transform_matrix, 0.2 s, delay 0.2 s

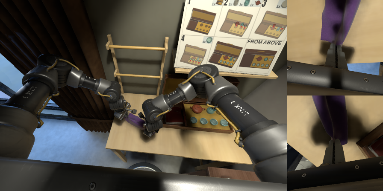R 389 -17 84, 22 3 -98, 88 -43 18, 2. L 475 156 85, 16 -8 -98, -88 43 -18, 2. Base. Head 5 52. Camera 125 6 764, 62 5 -78, 8 -100 0
right matrix: 0.416 0.883 0.216 0.389 0.901 -0.432 0.029 -0.017 0.119 0.183 -0.976 0.084; gripper: 0.002
left matrix: -0.441 -0.883 0.163 0.475 -0.898 0.433 -0.081 0.156 0.001 -0.182 -0.983 0.085; gripper: 0.002
base: 0.000 0.000 0.000
head: 0.079 0.899

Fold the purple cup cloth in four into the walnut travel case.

right matrix: 0.414 0.881 0.230 0.366 0.902 -0.431 0.030 -0.007 0.126 0.195 -0.973 0.063; gripper: 0.004
left matrix: -0.441 -0.881 0.171 0.452 -0.898 0.433 -0.080 0.167 -0.003 -0.189 -0.982 0.064; gripper: 0.004
head: 0.078 0.898
